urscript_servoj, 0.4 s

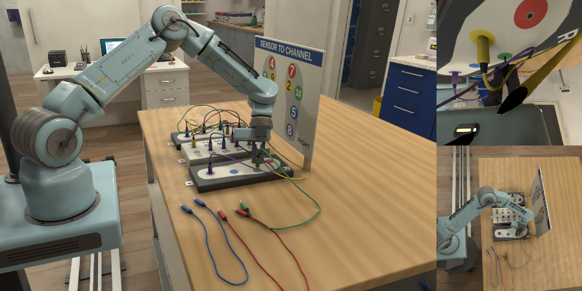R joints -34 57 -38 88 -15 71 99, 584 26 57, -23 -48 -85, 90 -43 0, 10. Torso joints 516. Base. Camera 204 -741 480, 29 87 -41, 95 -32 0
servoj([-0.5970, 0.9885, -0.6604, 1.5383, -0.2648, 1.2367, 1.7249])
rq_move(219)
set_torso([0.516])
set_base([0.000, 0.000, 0.0000])

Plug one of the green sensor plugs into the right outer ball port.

servoj([-0.5902, 1.0180, -0.6505, 1.5372, -0.2445, 1.2049, 1.7403])
rq_move(255)
